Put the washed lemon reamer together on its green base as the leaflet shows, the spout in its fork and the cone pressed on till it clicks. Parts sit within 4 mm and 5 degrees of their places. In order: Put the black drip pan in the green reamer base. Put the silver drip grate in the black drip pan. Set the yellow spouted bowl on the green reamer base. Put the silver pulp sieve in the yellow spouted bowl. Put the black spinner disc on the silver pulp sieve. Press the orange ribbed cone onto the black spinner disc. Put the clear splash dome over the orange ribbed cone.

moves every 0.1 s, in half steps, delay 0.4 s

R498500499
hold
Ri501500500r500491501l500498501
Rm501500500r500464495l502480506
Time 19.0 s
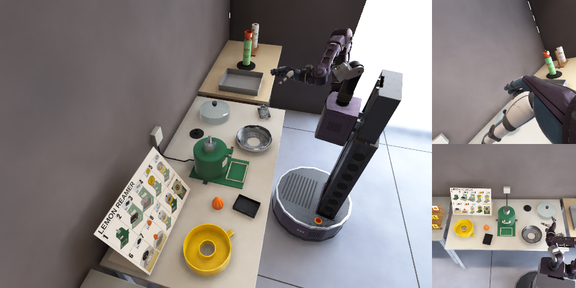C545 R570668535407532483478490597081t513490603i518589604m503590605r489590602l476588586e652637571

Ri502500500m502500500r502446473l505455497
Rr502457456l506448473
Rr502480463l504467460
hold
Rl500500488
Rr500500498l500501497
R499496497r500500498l500500498
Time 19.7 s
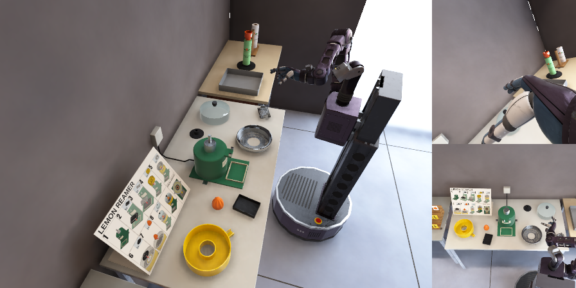C545 R570668535407532483478490597081t513490603i520589604m505590605r491534569l482535573e652637571

R499488497e500486500
R501474498r500500498e500472500
R501462498e500458500
R498450499e502454501
R498440499r500500499e503452502
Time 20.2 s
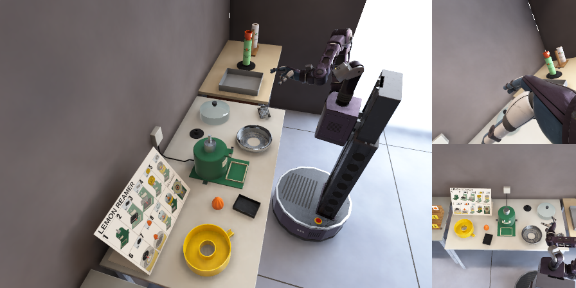C545 R570666535407532483478490597081t513489603i520589604m505590605r491533558l482532551e652637571

R498446499e503454502
R499452497e502456501
R499458497e498456499
R499454497e500454500
R498454499e500454500
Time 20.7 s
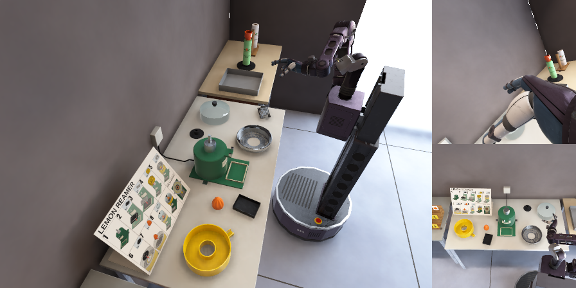C545 R570654535407533483478490597081t513489603i520589604m505590605r492533556l482532550e653626571

R498458499e500456500
R500458500e500456500
R499456497e500454500
R499454497e500454500
R499456497e500456500
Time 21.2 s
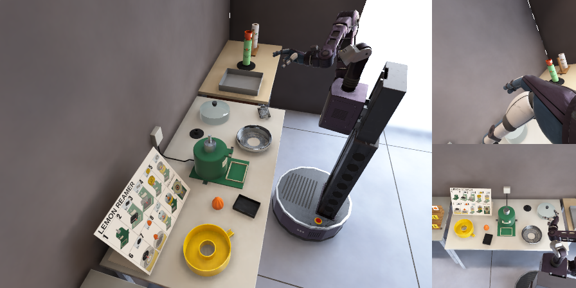C545 R570644535407532483478490597081t513489603i520589604m505590605r492533556l482532550e653615571

R498456499e500456500
R498458499e500456500
R498466499e497456498
R499478497e497464498
hold
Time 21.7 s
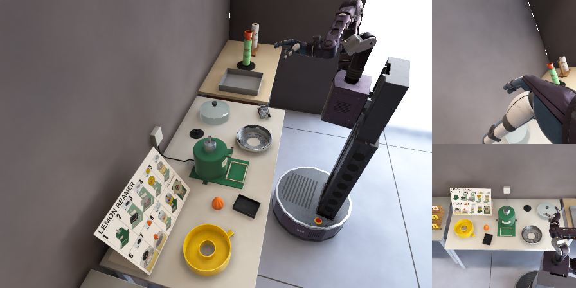C545 R570631535407532483478490597081t513489603i520589604m505590605r492533556l482532550e653603571

hold
R500500500
hold
hold
hold
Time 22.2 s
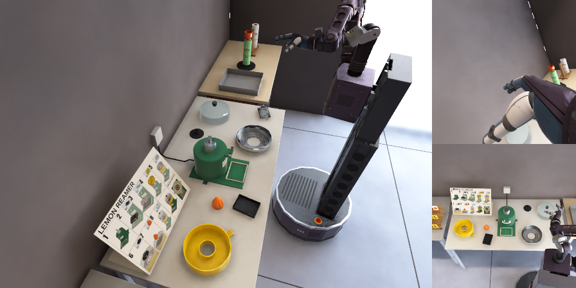C545 R570628535407533483478490597081t513489603i520589604m505590605r492533556l482532550e652597570

B499503501
B498511502
B496522504
B494533506
B493542507
B491549508
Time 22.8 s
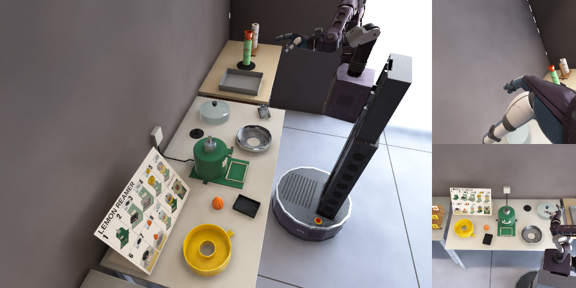C545 R570628535407532483478490597081t513489603i520589604m505590605r492533556l482532550e651597569

B490556510
B489561511
B488564512
B487567512
B488566512
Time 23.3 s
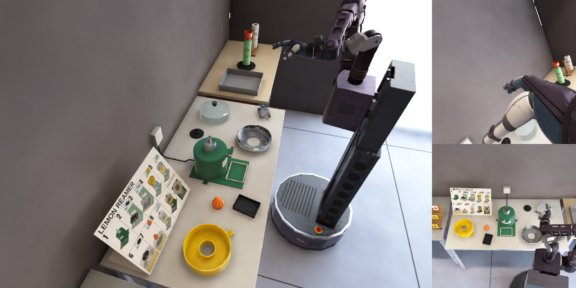C545 R563628511408533480476490597081t513489603i520589604m505590605r492533556l482532550e642597545

B488566512
B488562512
B489558511
B491552509
B492544508
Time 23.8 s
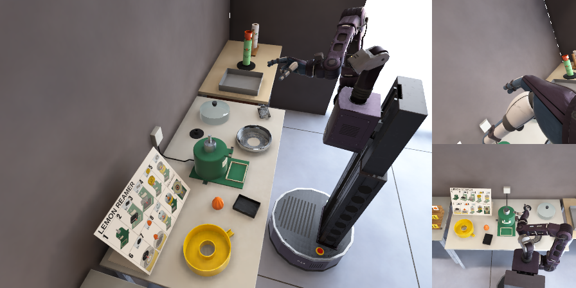C545 R552628468409533476471490595081t513489603i520589604m505590605r492533556l482532550e630597510

B493535506
B495526505
B498515503
hold
hold
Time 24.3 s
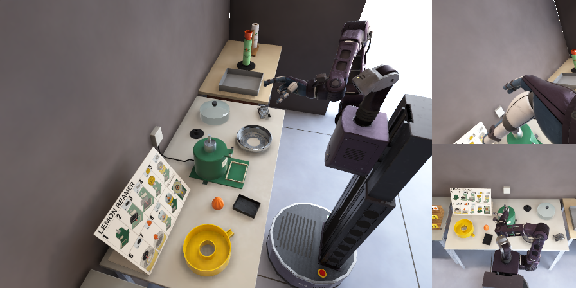C545 R545628439409533473468490594081t513489603i520589604m505590605r492533556l482532550e623597484

hold
hold
hold
hold
hold
